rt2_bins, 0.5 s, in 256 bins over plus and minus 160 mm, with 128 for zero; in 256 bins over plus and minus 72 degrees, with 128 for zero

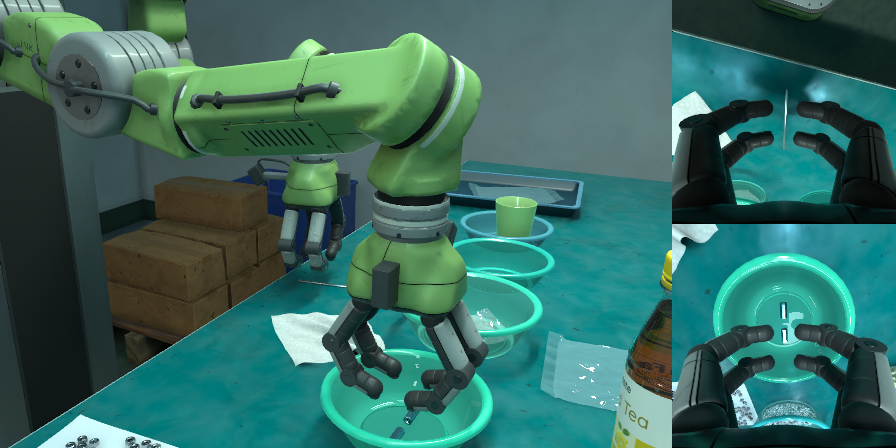R 692 -197 46, 0 0 -100, 100 -1 0, 19, tips 18 -17 131, 18 18 131, -18 18 131, -18 -18 131. L 455 54 32, 0 0 -100, -21 98 1, 21, tips 18 19 131, 18 -18 130, -18 -18 130, -18 18 131. Camera 864 -633 354, -45 83 -31, 88 48 0

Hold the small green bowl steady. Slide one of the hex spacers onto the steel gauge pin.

0 128 132 102 128 128 128 233 128 129 128 128 125 128 128 125 128 128 130 128 126 130 107 128 128 127 238 128 124 126 128 136 125 128 136 125 128 119 125
